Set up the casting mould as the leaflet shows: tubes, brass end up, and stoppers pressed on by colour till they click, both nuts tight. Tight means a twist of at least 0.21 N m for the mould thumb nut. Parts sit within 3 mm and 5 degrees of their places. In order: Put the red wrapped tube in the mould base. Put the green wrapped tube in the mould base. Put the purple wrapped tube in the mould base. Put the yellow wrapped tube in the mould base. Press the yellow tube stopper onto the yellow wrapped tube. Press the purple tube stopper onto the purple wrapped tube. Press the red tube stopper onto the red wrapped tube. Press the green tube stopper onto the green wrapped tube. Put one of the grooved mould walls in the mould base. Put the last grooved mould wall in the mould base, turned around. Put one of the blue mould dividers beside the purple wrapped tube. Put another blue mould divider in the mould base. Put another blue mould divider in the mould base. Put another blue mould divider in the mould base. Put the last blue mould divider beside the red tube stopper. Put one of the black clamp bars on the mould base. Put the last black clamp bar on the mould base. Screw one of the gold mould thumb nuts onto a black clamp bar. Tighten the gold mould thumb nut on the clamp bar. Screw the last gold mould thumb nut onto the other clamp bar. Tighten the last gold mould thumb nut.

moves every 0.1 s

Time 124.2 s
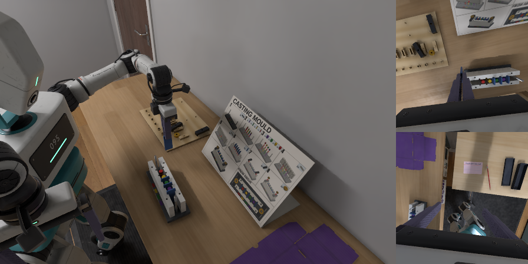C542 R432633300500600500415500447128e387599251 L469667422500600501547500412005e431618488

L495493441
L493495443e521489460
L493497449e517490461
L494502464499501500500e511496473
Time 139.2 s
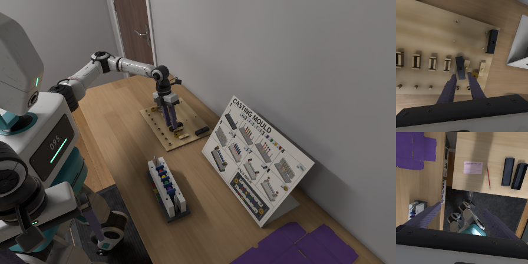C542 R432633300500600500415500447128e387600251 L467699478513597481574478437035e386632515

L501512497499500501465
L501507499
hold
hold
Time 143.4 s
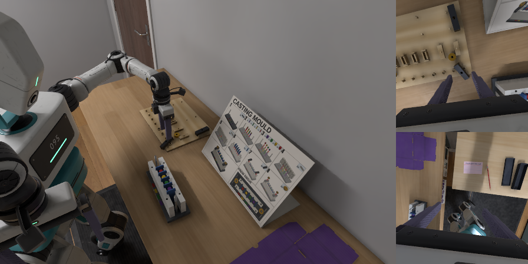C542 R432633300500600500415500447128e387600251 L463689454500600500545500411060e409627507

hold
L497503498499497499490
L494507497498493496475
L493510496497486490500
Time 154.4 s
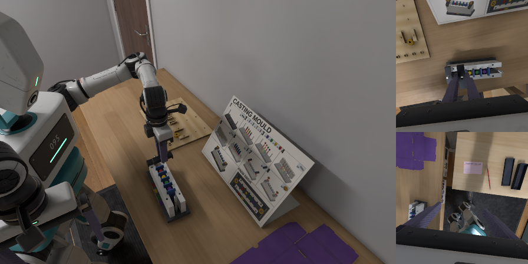C542 R432633300500600500415500447128e387599251 L467670397499600501548501412021e441613469

L518497441499502499500
L522499442499502499500
L524503446499502499500
L524508453
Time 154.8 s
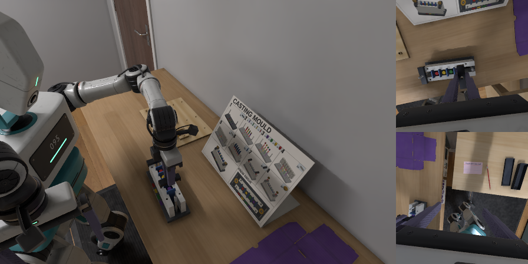C542 R432633300500600500415500447128e387599251 L477671372499600501546501411021e447613443

L519512469
L511514485
L505509495
hold
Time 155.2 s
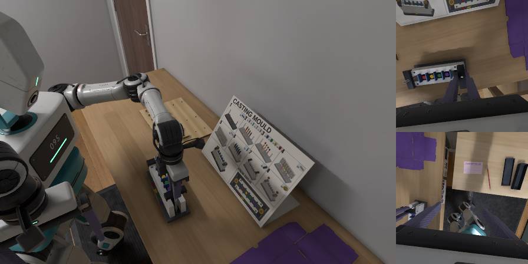C542 R432633300500600500415500447128e387600251 L481675366500600500546500411021e448615433

hold
hold
L500504501
L499509501500501500500
L499510500
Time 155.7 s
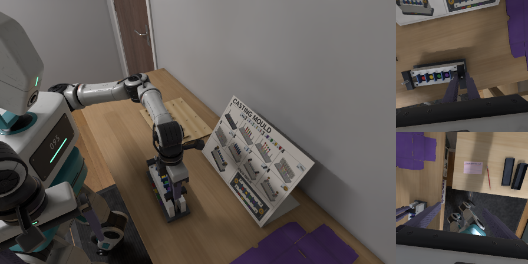C542 R432633300500600500415500447128e387600251 L480677366500600500545500411021e448616433

L499508500
L500510500
L500514500
L500515500
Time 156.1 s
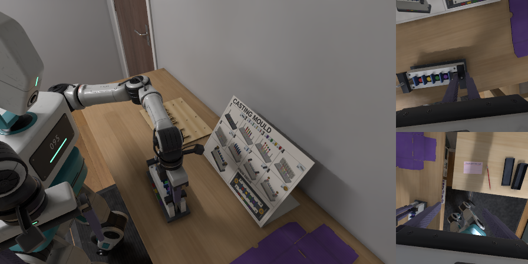C542 R432633300500600500415500447128e387600251 L480682366500600500545500411021e448619434

L500513500
L500511500
L500507500
L500503500
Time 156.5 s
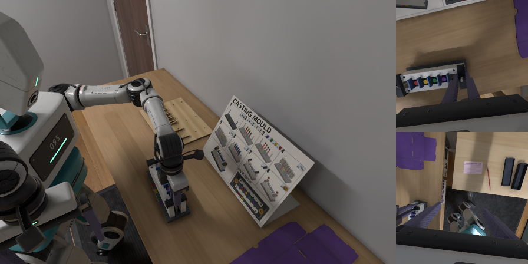C542 R432633300500600500415500447128e387600251 L480687366500600500545500411021e449621434

hold
hold
L500502500500500500515
L500502500500500500507
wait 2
L500501500
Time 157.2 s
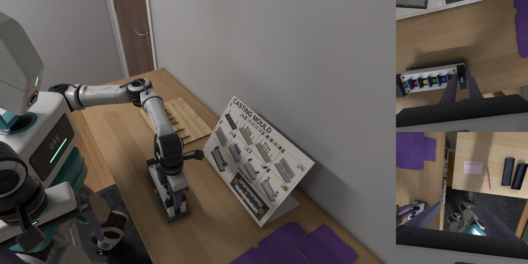C542 R432633300500600500415500447128e387600251 L480687366500600500545500411028e449622434

hold
L500495500
L500487500
L501478505500498500505
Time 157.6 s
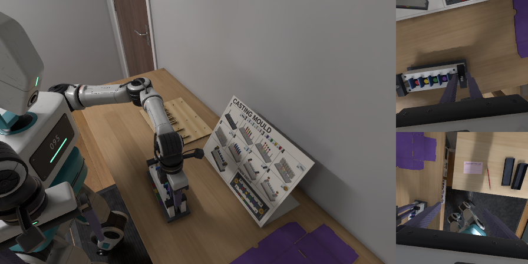C542 R432633300500600500415500447128e387600251 L480685366500600500545500411028e449620434

L501471514500496500500
L502474529500490500504
L503486546500481500500
L503499557500472500500e494494551
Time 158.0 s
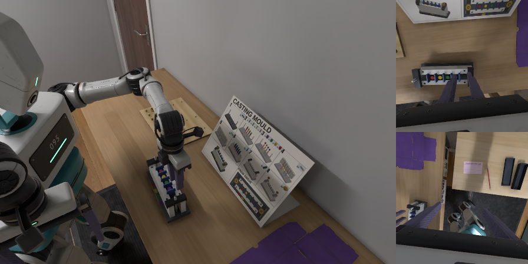C542 R432633300500600500415500447128e387600251 L481675378501600500559499420033e447615446

L502508561500465501500
L501513561500461501505
L500516561500460501500
L498516561500460501507
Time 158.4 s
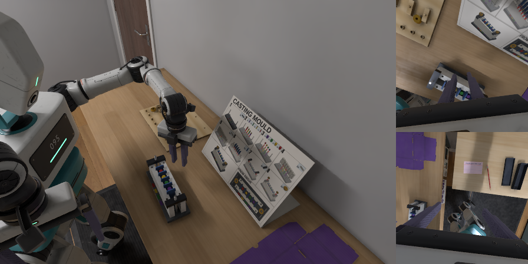C542 R432633300500600500415500447128e387600251 L482680406501600499594499465036e441616470

L496515562501460501500
L495515562501460501500
L495516561501460500500
L493515560500461500500
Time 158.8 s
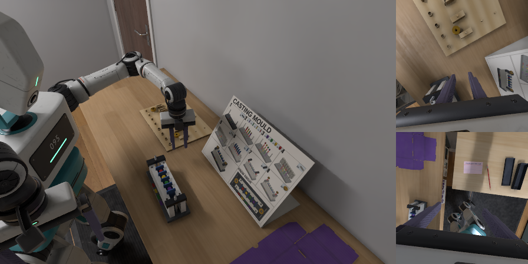C542 R432633300500600500415500447128e387600251 L479687433500600500597500526039e429621490

L492515560500462500500e467507534
L491515559500467501504e466506530
L490515557501476501500
L491515546501486500500
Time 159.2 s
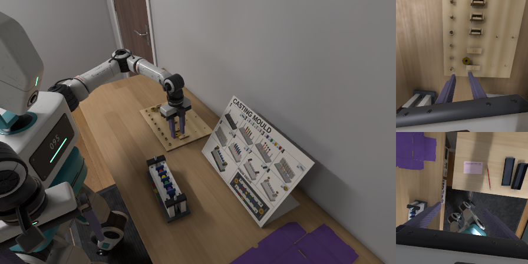C542 R432633300500600500415500447128e387600251 L475694459500600500573500569039e414625503

L494515528501494500500
L497511514501498500500
L499505505500499500497
L500501500500500500500
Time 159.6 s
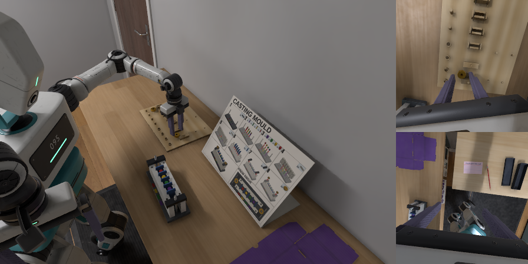C542 R432633300500600500415500447128e387600251 L473698467500600500568500573043e409627507

hold
hold
hold
hold
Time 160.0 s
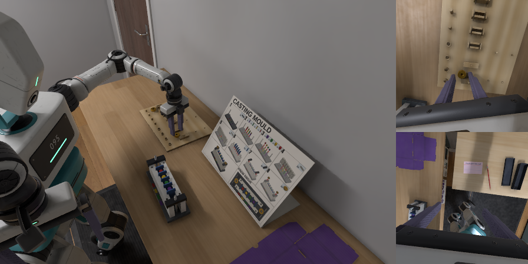C542 R432633300500600500415500447128e387600251 L473698467500600500568500573040e409627507

L500506500
L500512501
L499515501
L500513500500501500460
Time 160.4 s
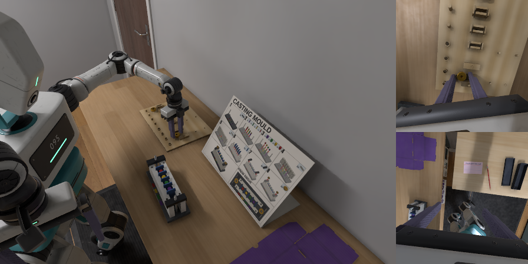C542 R432633300500600500415500447128e387600251 L473703467500600500568500573040e409628507

L500508500
L500503500500500500500
hold
hold
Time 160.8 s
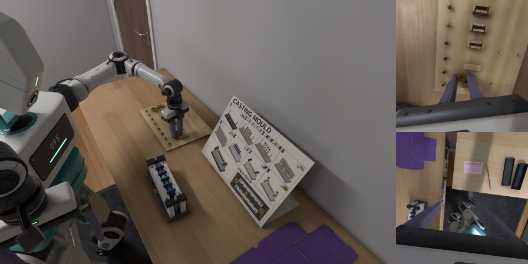C542 R432633300500600500415500447128e387600251 L473705467500600500569500573028e410629507

hold
L500499500
L499493498
L498485494500498500500
L495480483500489500500
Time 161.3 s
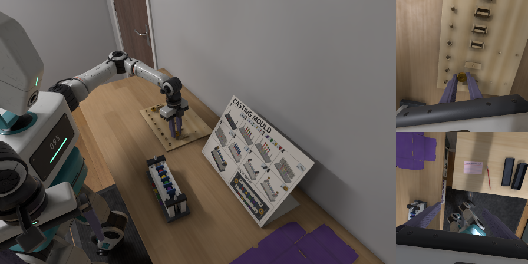C542 R432633300500600500415500447128e387600251 L472700465500600500566500575028e409628507

L492478470500480500500
L489478463500467500500e511488492
L488479460500456500500e515487489
L488480459500451501500e517487487
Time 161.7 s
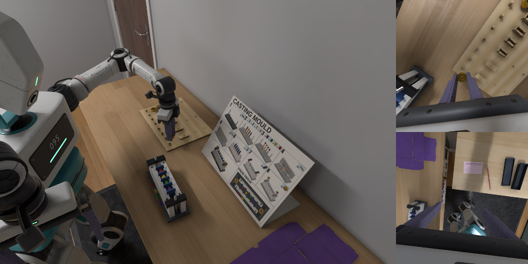C542 R432632300500600500415500447128e387599251 L468691449500600500517499599028e414623503

L488480459499449501500
L488480460500449500500
L488480459500450500500
L488480459499450500500e518481478
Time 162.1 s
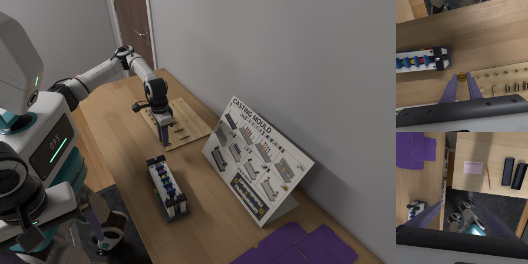C542 R432633300500600500415500447128e387599251 L463682431500600500443500582028e423618496

L488480460499451500500
L488482461500460500500
L489486464500472501500
L492494474499484501500
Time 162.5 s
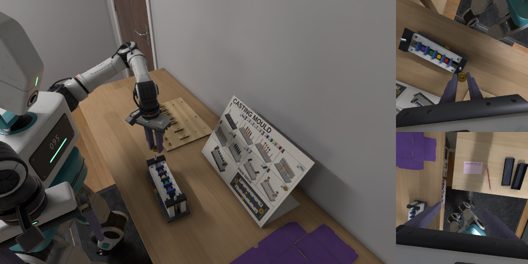C542 R432633300500600500415500447128e387599251 L458675414500600501409500542028e430609485

L496501484499493500500
L498502493
hold
L500500500
hold
L500501500
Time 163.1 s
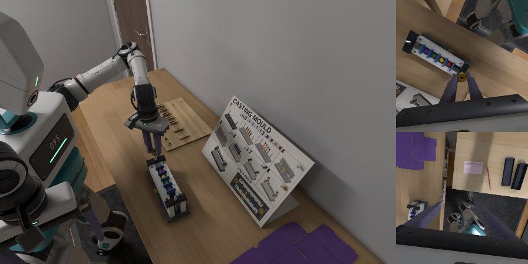C542 R432633300500600500415500447128e387599251 L457676411500600500408500539028e432609482

L500504500
L500508500
L501509500
L501508500
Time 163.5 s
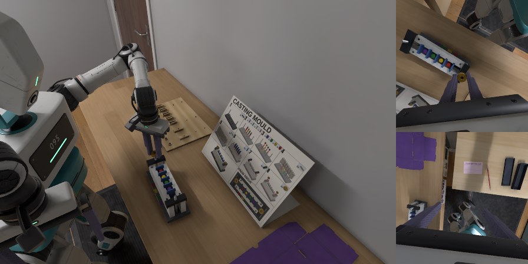C542 R432633300500600500415500447128e387599251 L457678411500600500408500539028e432610482

L500507500
L500508500
L500508500
L500506500
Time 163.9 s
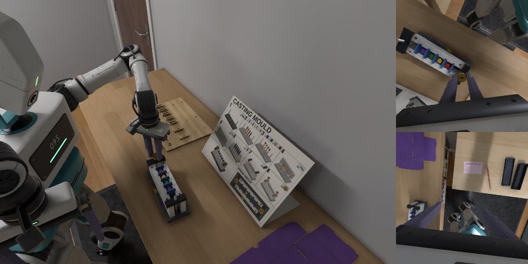C542 R432633300500600500415500447128e387599251 L457682411500600500408500539028e433611482

L500503500
hold
hold
L500502500500525500500
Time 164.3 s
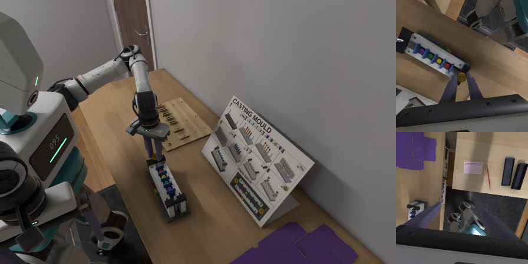C542 R432633300500600500415500447128e387599251 L457682412500600500410500544028e433612482

L500502499500550500500e501504501
L500502499500558500500
L500501499500559500500
L500501499499559500500
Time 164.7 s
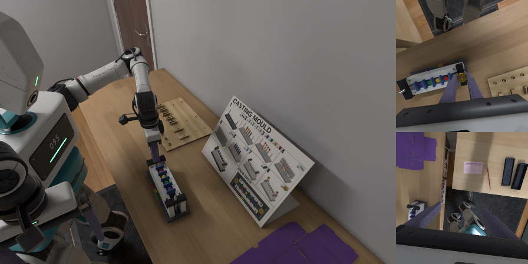C542 R432633300500600500415500447128e387599251 L457682412500600500476500597028e433614483

L500501499499559500500e501506500
L500501499500560500500
L500501499500560500500
L500501499500559500500
